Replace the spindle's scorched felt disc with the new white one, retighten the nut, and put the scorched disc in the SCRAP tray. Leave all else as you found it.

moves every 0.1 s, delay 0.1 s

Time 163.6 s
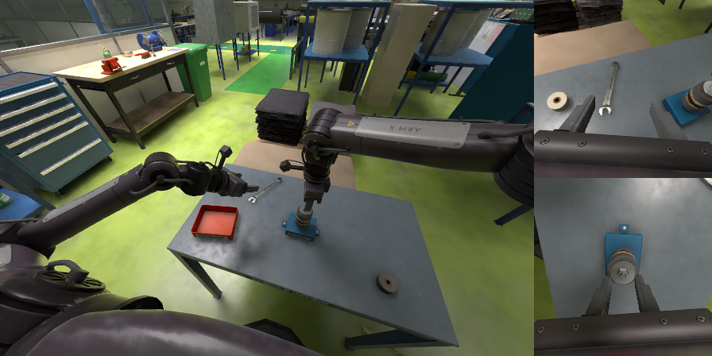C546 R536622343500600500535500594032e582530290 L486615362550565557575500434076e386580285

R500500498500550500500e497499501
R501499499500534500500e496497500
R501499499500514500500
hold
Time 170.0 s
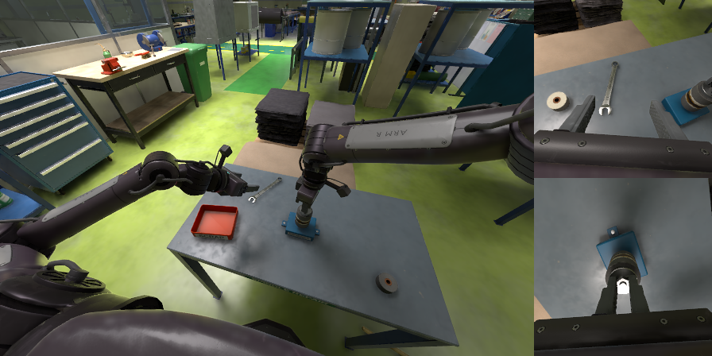C546 R535628343500600500465500406015e575522289 L486614362550565557575500434076e386580285

R500500499500448501500e499502501
R500500499500447500500e499502501
R500500499500451500511
R500500499500469500500
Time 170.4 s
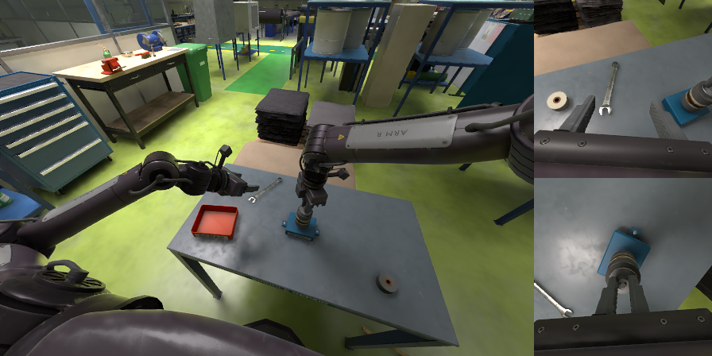C546 R535628343500600500542500409015e574520288 L486614362550565557575500434076e386580285

R500500499500489500500
R500500499500498500500
R501499498
hold
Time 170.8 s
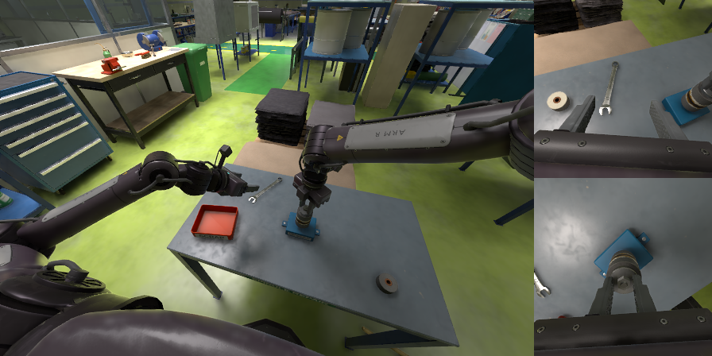C546 R535628343500600500558500419026e573520288 L486614362550565557575500434076e387580285

hold
hold
hold
R500499499500522500500
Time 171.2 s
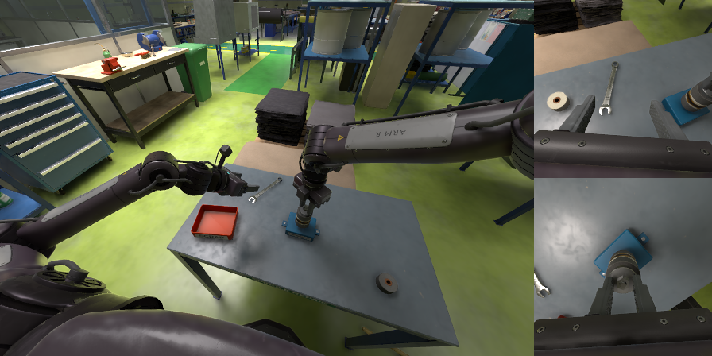C546 R535628343500600500558500419026e573520288 L486614362550565557575500434076e386580285

R500500499500545500500
R501500499500552501500
R502499499501552500500
R501499498500553500500
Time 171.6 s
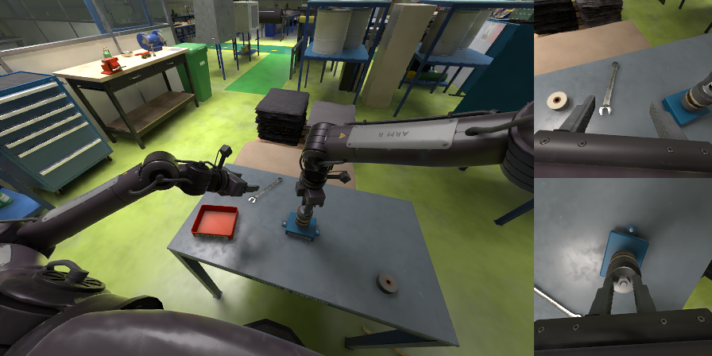C546 R535628343500600500489500401026e578526289 L486614362550565557575500434076e386580285

R500499498500553500500
R500499499500552500500
R500500499500552500500
R501500498500553500500
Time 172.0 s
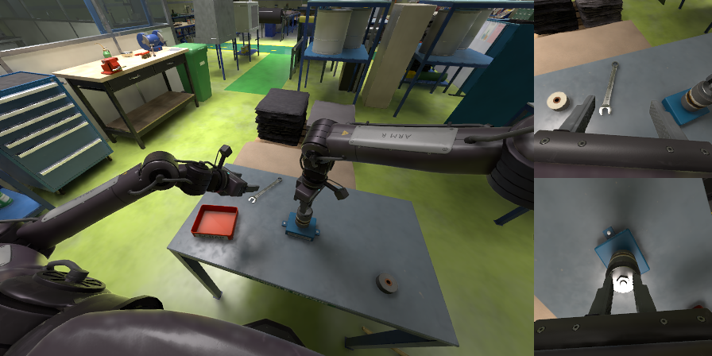C546 R535628343500600500421500439026e582532291 L486614362550565557575500434076e386580285

R501499498500553500500e503510502
R501499499500553500500e499503501
R501500499500552500500e498502501
R500499498500552500500e498501501
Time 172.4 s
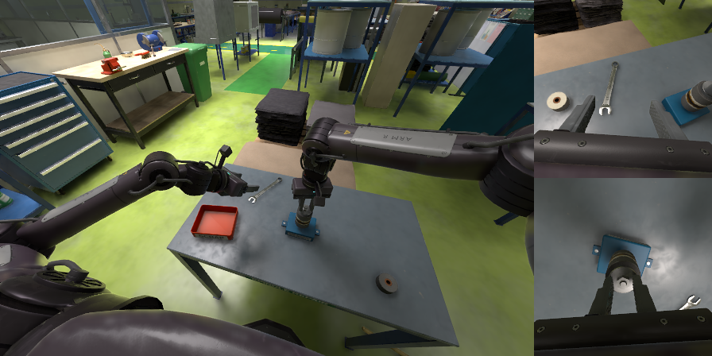C546 R535628343500600500401500515026e583535291 L486614362550565557575500434076e386580285

R500499498500553500500e498500501
R501499499500553500500e499502501
R501500499500553500500e497500501
R501500498500552500500
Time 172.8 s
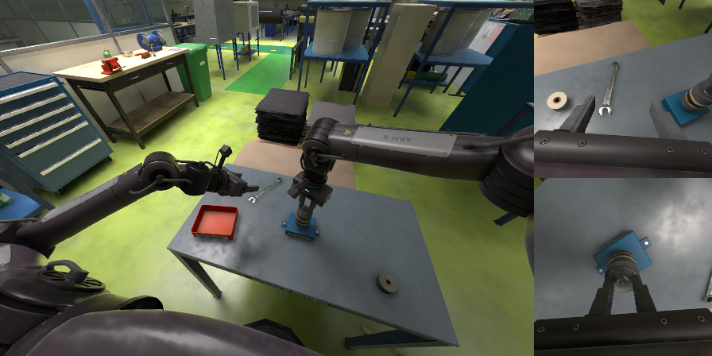C546 R535628343500600500443500582026e583535291 L486615362550565557575500434076e386580285

R500499498500552500500e498501501
R501499499500553500500e496499501
R500499499500553500500e497500501
R500499498500553500500e497500501
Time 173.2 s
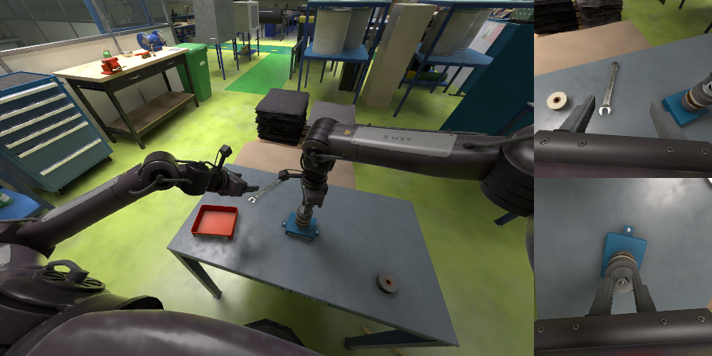C546 R535628343500600500519500598026e583535291 L486614362550565557575500434076e386580285

R501499498500552500500e498501501
R501500498500552500500e498501501
R501500499500553500500e498504502
R501499499500553500500e498501501
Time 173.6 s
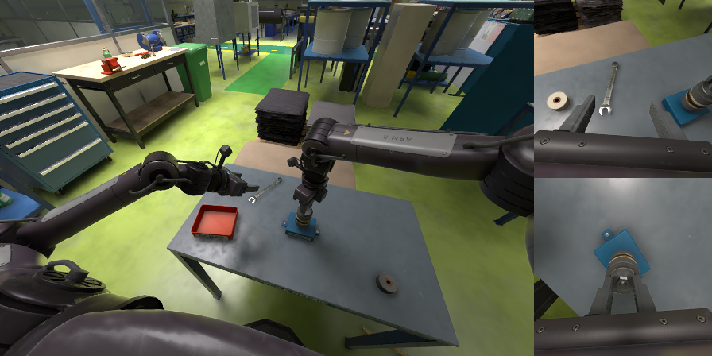C546 R535628343500600500584500555026e583535291 L486614362550565557575500434076e386580285

R501499498500549501485e499502501
R500499498500531501500
R500499498500511500500
R501499499500502500500
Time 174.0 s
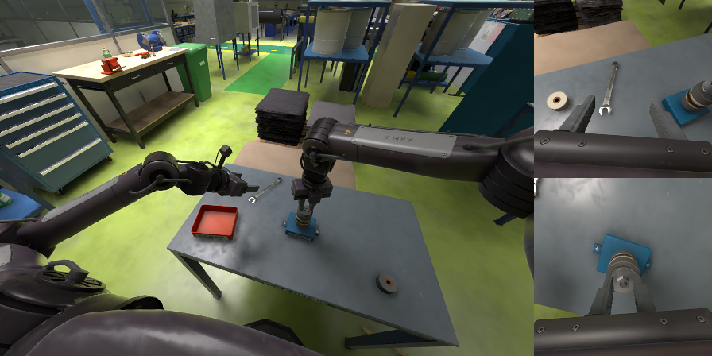C546 R535628343500600500600500510026e583536291 L486614362550565557575500434076e386580285

hold
hold
hold
R500500499500500500494
hold
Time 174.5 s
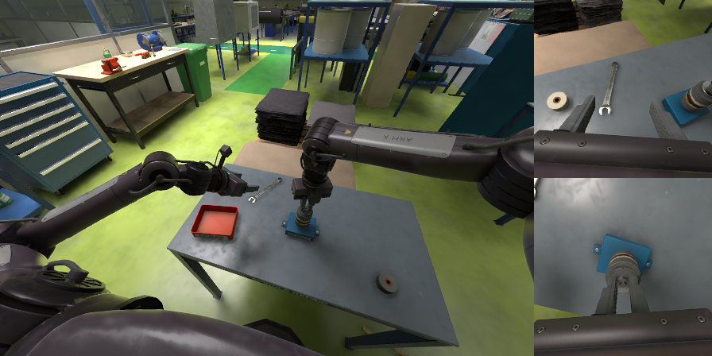C546 R535628344500600500600500509016e583536291 L486614362550565557575500434076e386580285

hold
R500500499500477500500
R500500499500455500500e494489499
R501500499501448500500
R501500499501448500500
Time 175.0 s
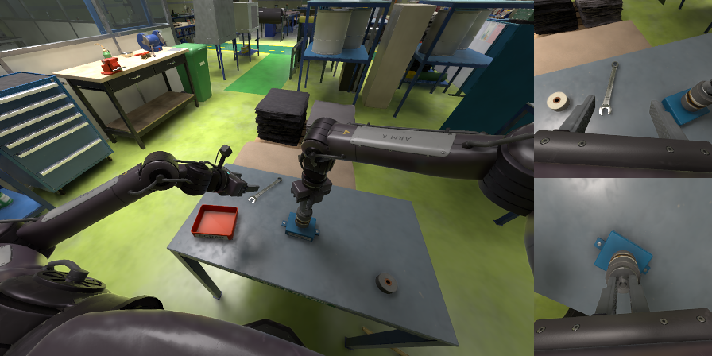C546 R535628344500600500586500550015e581532291 L486614362550565557575500434076e386580285

R501500499500447500500e491486498
R501500499500447500500
R501500499501448500500
R501500499501448500500e489487498
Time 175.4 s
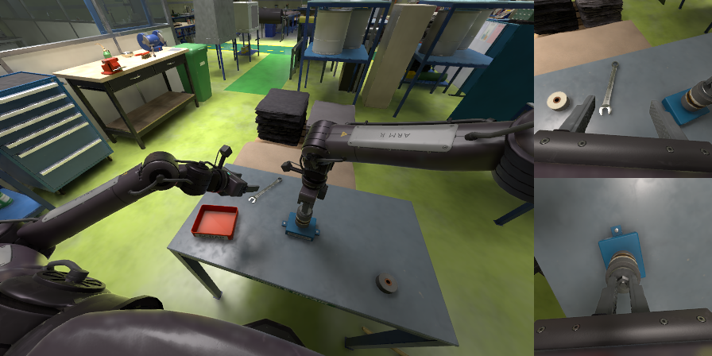C546 R535628344500600500524500597015e578526290 L486614362550565557575500434076e387580285

R501500499501447500500
R501500499501447500500e492493499
R501500499501448500500e494497500
R501500499501448500500e496499501
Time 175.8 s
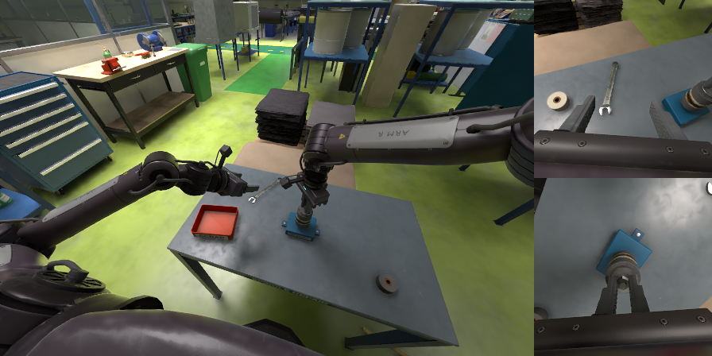C546 R535628343500600500446500584015e575521289 L486614362550565557575500434076e387580285

R501500499501447500500e498502502
R501500500501447500500e499503502
R501500500501448500500e498502501
R501500500501448500500e498502501
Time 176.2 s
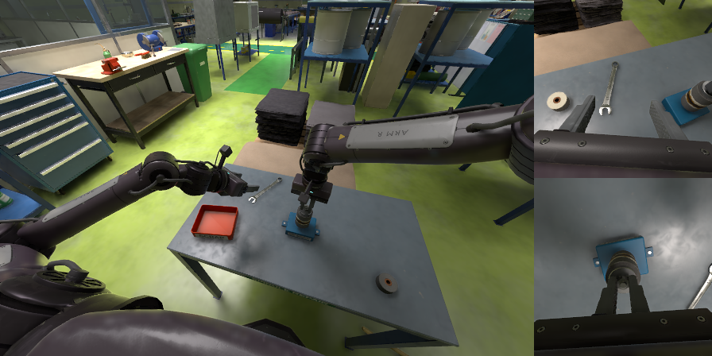C546 R535628343500600500402500520015e575521289 L486615362550565557575500434076e387580285

R501500500501447500500e500503502
R500500500501447500500e500503502
R500500500501447500500e499502501
R500500500501448500500e499502501
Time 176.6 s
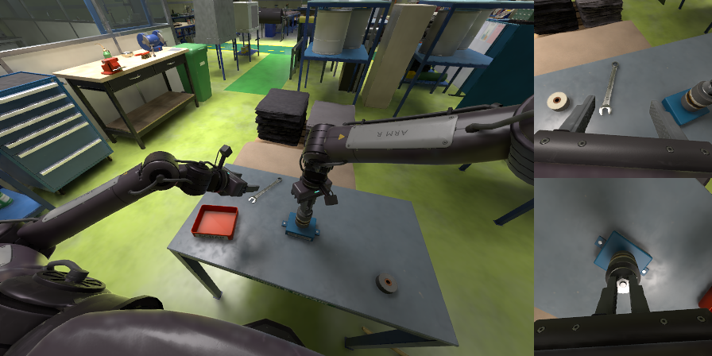C546 R535628343500600500418500443015e575521289 L486615362550565557575500434076e386580285

R500500500501448500500e500502501
R500500499500447500500e498501501
R500500499500447501500e497499500
R500500499500448501500e499501501
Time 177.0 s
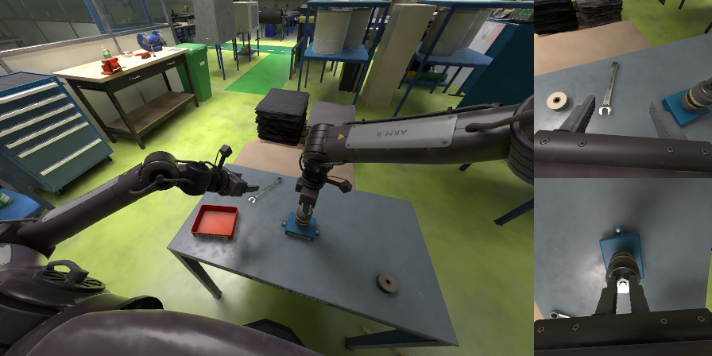C546 R535628343500600500484500401015e574521288 L486614362550565557575500434076e386580285

R500500499500447500500
R500500499500451500510
R500500499500469500500
hold
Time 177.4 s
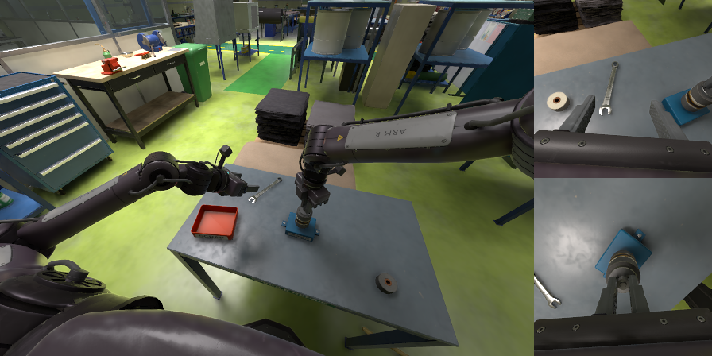C546 R535628344500600500554500416015e572518288 L486615362550565557575500434076e386580285

R500500499501498500500
hold
hold
hold
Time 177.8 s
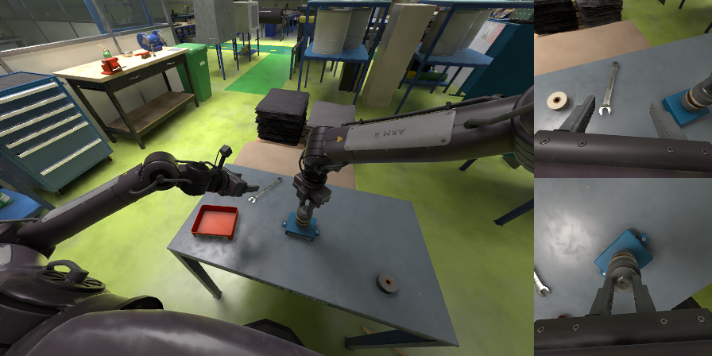C546 R535628343500600501558500419025e572518287 L486615362550565557575500434076e387580285

hold
hold
R501499499500522501500
R501499499500545501500
R501500498500553500500
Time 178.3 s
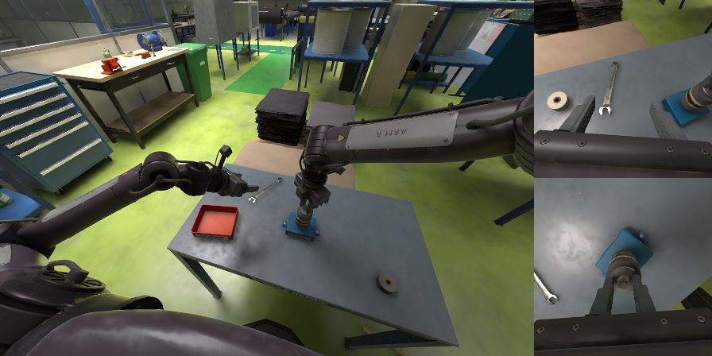C546 R535628344500600501528501404025e575520288 L486615362550565557575500434076e387580285

R501500498500552500500
R500499499500552500500
R500499499500553500500
R500500498500553500500
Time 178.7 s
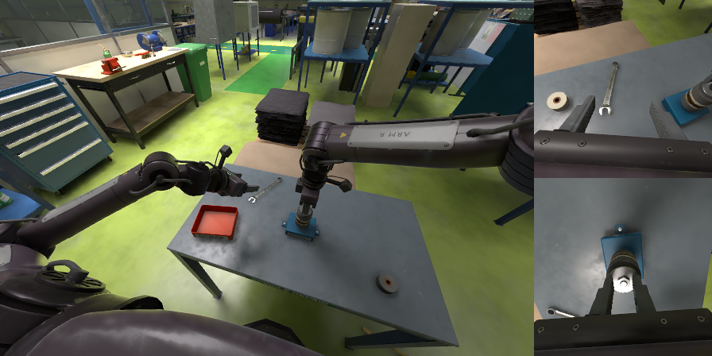C546 R535628343500600500451500413025e579527290 L486615362550565557575500434076e386580285

R501500498500553500500
R501499499500552500500
R501499499500552500500
R501499498500553500500e503511502
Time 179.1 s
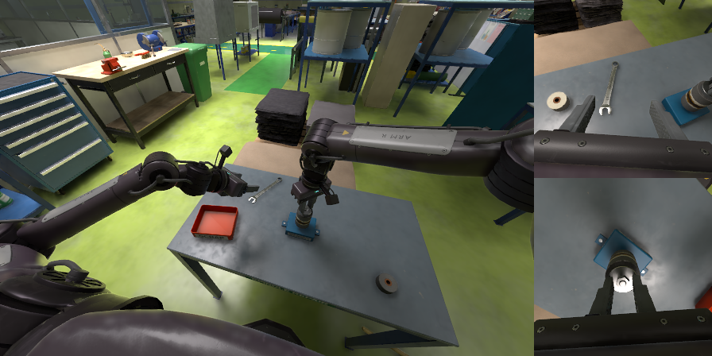C546 R535628343500600500406500466025e581532291 L486615362550565557575500434076e386580285

R501500498500552500500e500504501
R500500498500552500500e499503501
R500499499500553500500e498502501
R501499499500553500500e497500501
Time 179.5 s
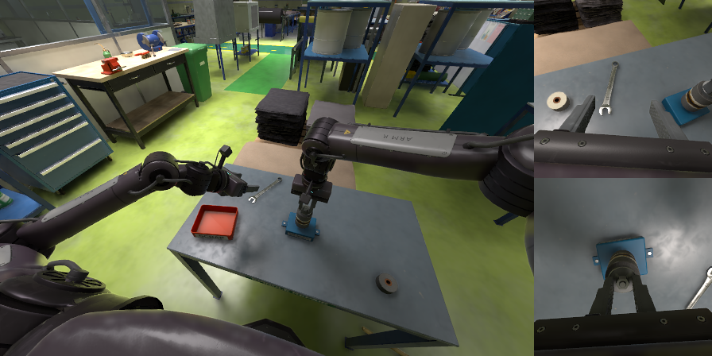C546 R535628343500600500415500553025e583535291 L486614362550565557575500434076e386580285

R501499499500552500500e498501501
R500499498500552500500e498500501
R500500498500553500500e498501501
R501499498500553500500e497500501
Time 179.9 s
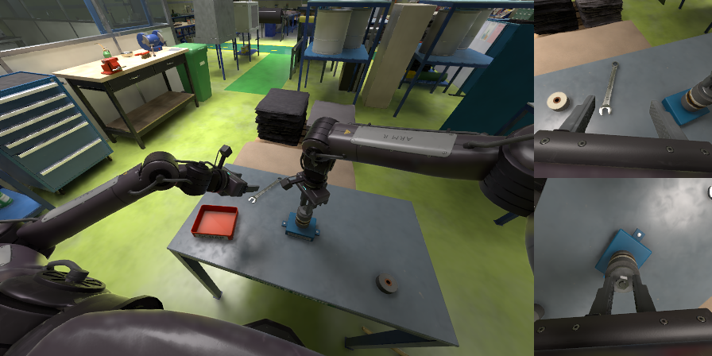C546 R535628343500600500479500598025e583535291 L486615362550565557575500434076e386580285

R501499499500553500500e498502501
R501499499500553500500e498501501
R501500498500552500500e498500501
R500499498500552500500e498501501
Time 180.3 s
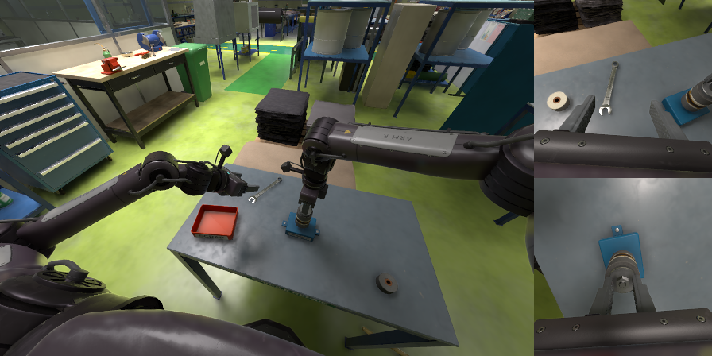C546 R535628343500600500556500583025e583535291 L486614362550565557575500434076e386580285

R500500498500553500500e497500501
R501500499500553500500
R501499499500549500485e498501501
R501499498500531501500
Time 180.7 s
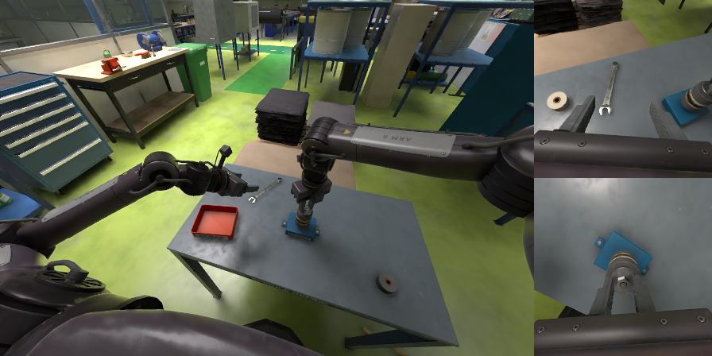C546 R535628343500600500598500519025e583535291 L486615362550565557575500434076e386580285

R500499498500511500500
R501500498500502500500
hold
R500499499
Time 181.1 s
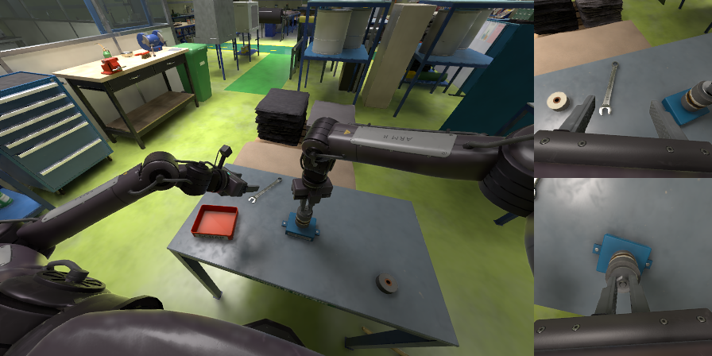C546 R535628343500600500600500509016e583535291 L486614362550565557575500434076e386580285

hold
R500499499500500500494
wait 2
R500499499500478500500e495491499
R500499499500455500500
R500499499500447500500
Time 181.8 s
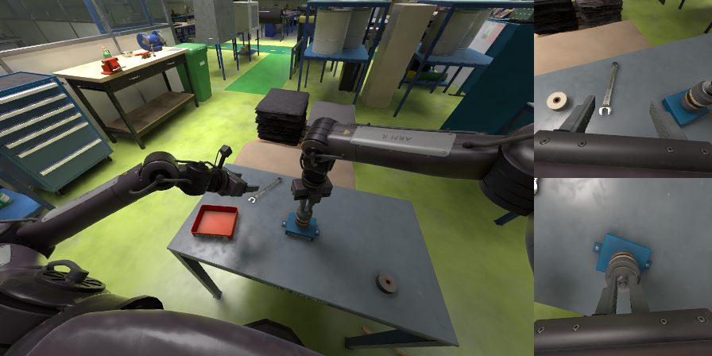C546 R535628343500600500595500532015e581532291 L486614362550565557575500434076e386580285

R500499499500448501500
R500499499500448500500e490486498
R500499499500447500500
R500499499500447501500
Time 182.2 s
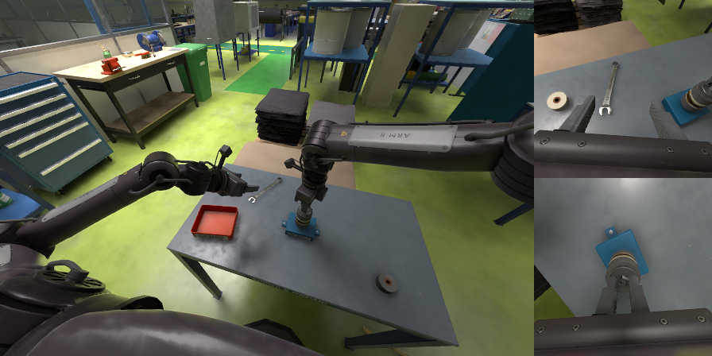C546 R535628343500600500552500586015e579528290 L486615362550565557575500434076e386580285

R500499499500447500500e488486497
R501499499501447500500
R501499499501448500500e495496499
R501499499500448500500e499502501
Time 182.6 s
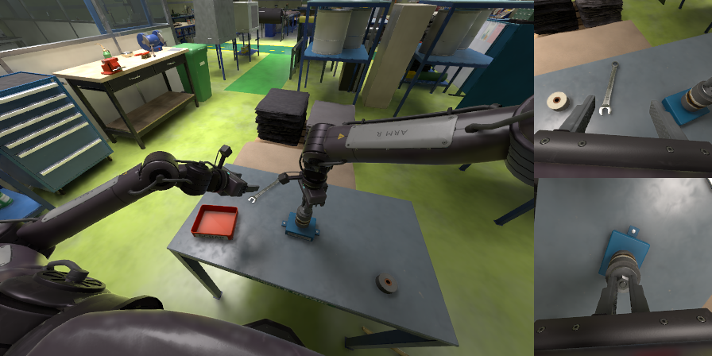C546 R535628343500600500464500593015e574521288 L486614362550565557575500434076e386580285

R500499499500447501500e500503502
R500499499500447501500e500503502
R500499499500448500500e499502501
R500499499500448500500e499502501
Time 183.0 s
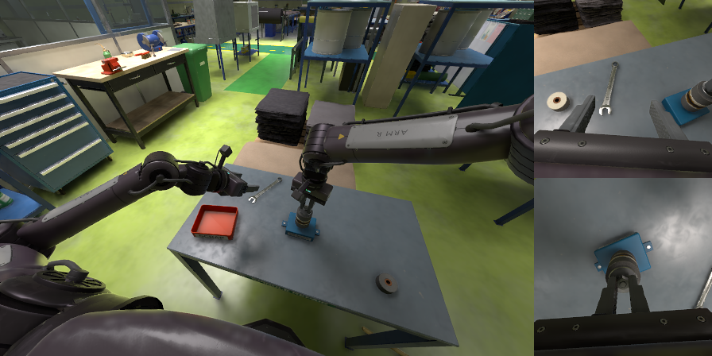C546 R535628343500600500408500539015e575521289 L486614362550565557575500434076e386580285

R500499499500447501500e500502501
R500499499500447501500e500502501
R501499499500447500500e499501501
R501499499500448501500e499501501
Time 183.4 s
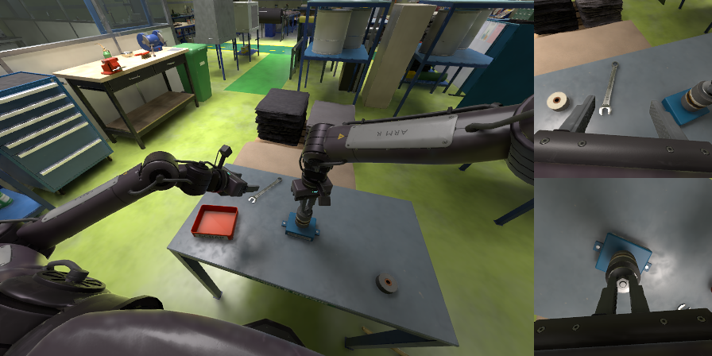C546 R535628343500600500408500461015e575521289 L486614362550565557575500434076e386580285

R500499499500448501500e500502501
R500499499500447500500e498500500
R500499499500447501500e497499500
R500499499500447501500e499501501
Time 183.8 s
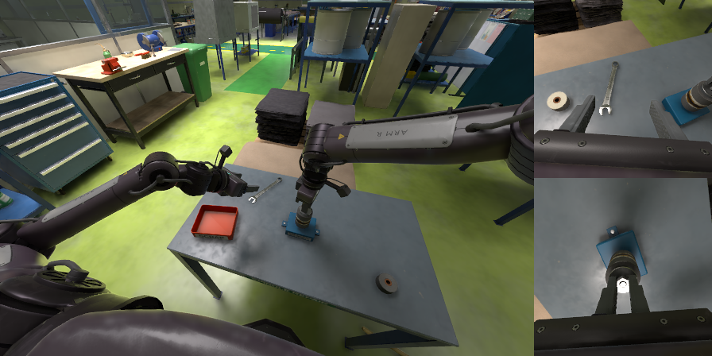C546 R535628343500600500464500407015e574521288 L486615362550565557575500434076e386580285

R500499499500447500500e500502501
R500499499500448500500
R500499499500451500510e493495499
R501499499500469500500
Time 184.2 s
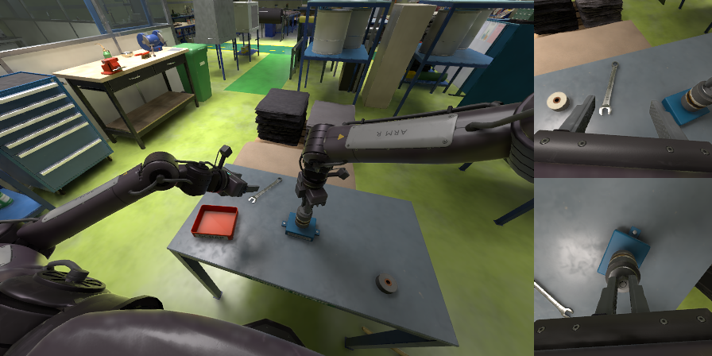C546 R535628343500600500542500409015e573520288 L486615362550565557575500434076e386580285

R501499499500489500500
hold
hold
R501499498500500501500
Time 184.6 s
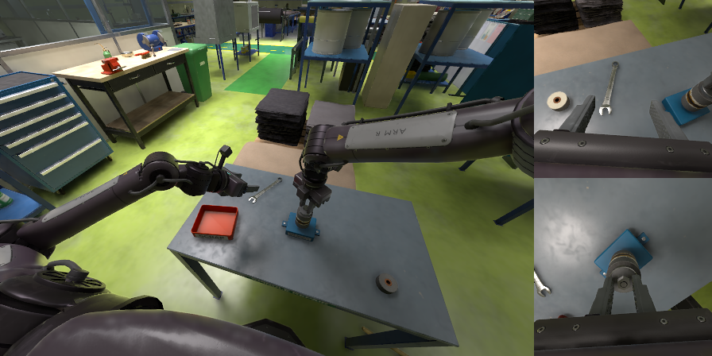C546 R535628343500600500558500419025e573519288 L486615362550565557575500434076e387580285

hold
hold
hold
R500500499500522500500
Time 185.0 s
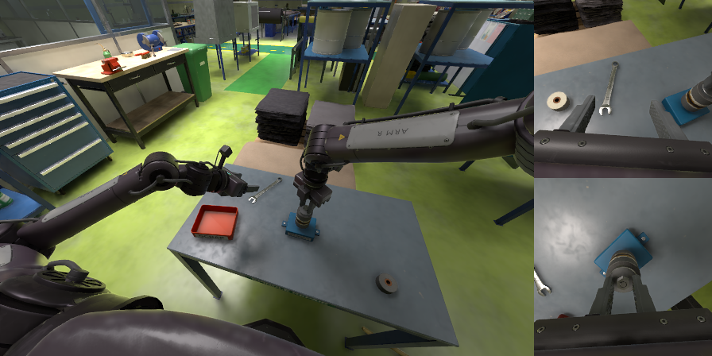C546 R535628343499600500558500419025e573519288 L486615362550565557575500434076e386580285

R500500499500545500500
R501500498500552500500
R501499498500552500500
R501499499500553499500
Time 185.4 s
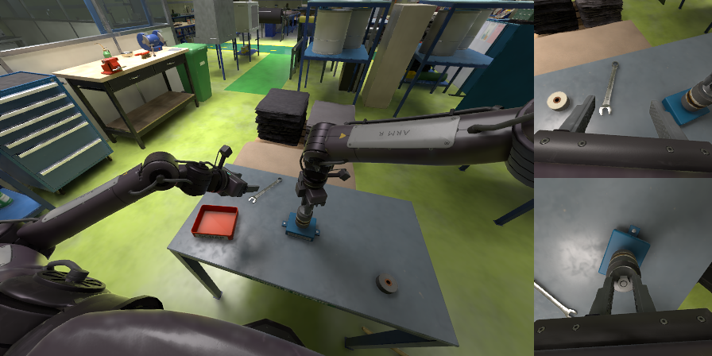C546 R535628343499600500499500400025e578525289 L486615362550565557575500434076e386580285

R501499499500553500500
R501500498500553500500
R501500498500552500500
R500499499500552500500e502512503
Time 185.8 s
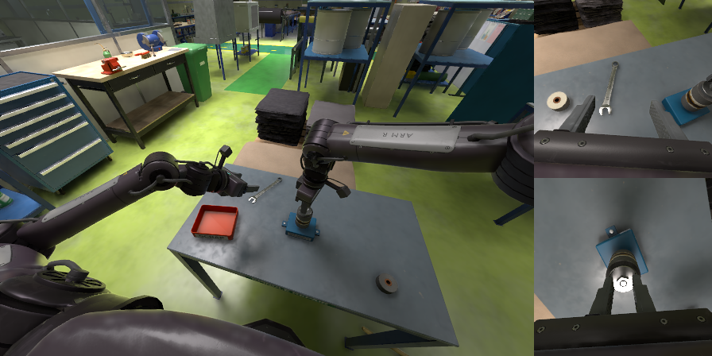C546 R535628343500600500427500432025e582532290 L486615362550565557575500434076e386580285

R501499499500553500500
R500499498500553500500e500507502
R500499498500553500500e498504502
R501500498500552500500e497500501
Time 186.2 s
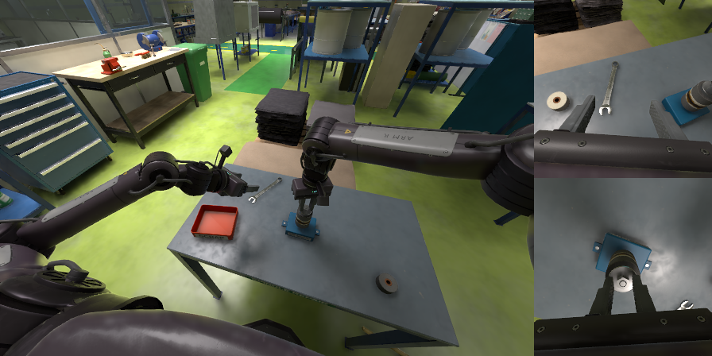C546 R535627343500600500400500505025e583534291 L486614362550565557575500434076e386580285

R501500499500552500500
R500499499500553500500e497502502
R501499499500553500500e497500501
R501499498500552500500e497499501
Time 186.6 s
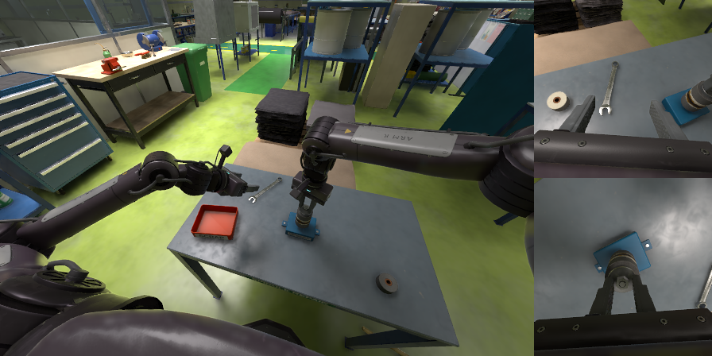C546 R535628343500600500435500576025e583535291 L486614362550565557575500434076e386580285

R501500498500552500500e497500501
R501499499500553500500e498501501
R500499498500553500500e497500501
R500499498500553500500e498504502
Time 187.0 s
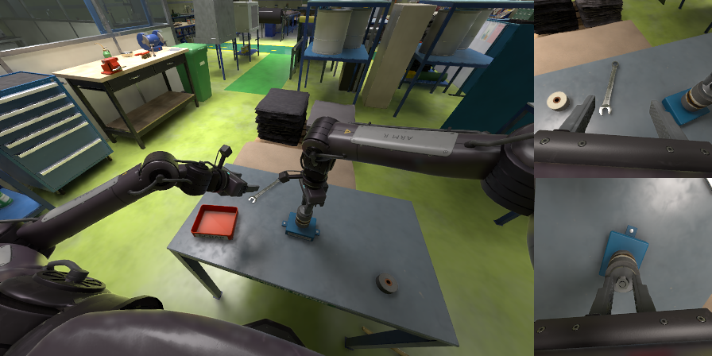C546 R535627343500600500509500600025e583534291 L486614362550565557575500434076e386580285

R501500498500553500500e498501501
R501500499500553500500e498501501
R500499499500552500500e498501501
R501499498500552500500e498501501
